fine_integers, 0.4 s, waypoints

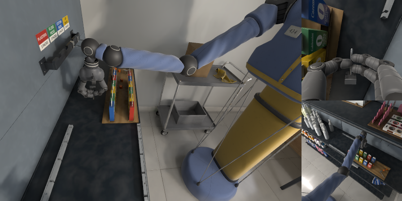R 1055 -212 80, 8 -5 -100, 99 7 7, 0, tips 0 -11 158, 15 8 159, -15 8 159. Base. Camera 974 444 583, -29 -73 -63, -96 25 14
105479,-21245,8043,20799,22323,260,0,0,-1099,15761,1517,807,15905,-1517,824,15910,0,0,0

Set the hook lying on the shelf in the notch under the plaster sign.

106671,-21400,18988,13507,25965,-683,0,0,-999,15761,1517,707,15905,-1517,724,15910,1,-9,0
